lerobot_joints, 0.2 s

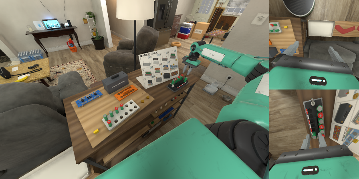R joints 109 82 -114 74 -87 86 -108, 503 -727 150, 0 -1 -100, 99 15 0, 30. L joints 151 69 -123 123 120 -100 50, 404 348 367, 0 0 -100, 0 100 0, 110. Torso joints 626. Base. Head -28 45. Camera 126 -39 599, 63 -33 -71, -46 -89 0
{"right_j1.pos": 109.2, "right_j2.pos": 82.4, "right_j3.pos": -113.5, "right_j4.pos": 73.5, "right_j5.pos": -86.8, "right_j6.pos": 86.3, "right_j7.pos": -108.1, "right_grip.pos": 27, "left_j1.pos": 150.8, "left_j2.pos": 69.0, "left_j3.pos": -123.1, "left_j4.pos": 122.7, "left_j5.pos": 119.8, "left_j6.pos": -100.3, "left_j7.pos": 50.4, "left_grip.pos": 100, "t1.pos": 626.0, "forward.pos": 0.0, "left.pos": 0.0, "turn_left.pos": 0.0, "pan.pos": -27.5, "tilt.pos": 45.0}

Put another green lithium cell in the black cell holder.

{"right_j1.pos": 109.5, "right_j2.pos": 83.6, "right_j3.pos": -111.6, "right_j4.pos": 82.9, "right_j5.pos": -87.9, "right_j6.pos": 88.2, "right_j7.pos": -99.7, "right_grip.pos": 27, "left_j1.pos": 150.7, "left_j2.pos": 69.0, "left_j3.pos": -123.1, "left_j4.pos": 122.7, "left_j5.pos": 119.7, "left_j6.pos": -100.3, "left_j7.pos": 50.4, "left_grip.pos": 100, "t1.pos": 625.9, "forward.pos": 0.0, "left.pos": 0.0, "turn_left.pos": 0.0, "pan.pos": -27.4, "tilt.pos": 45.0}
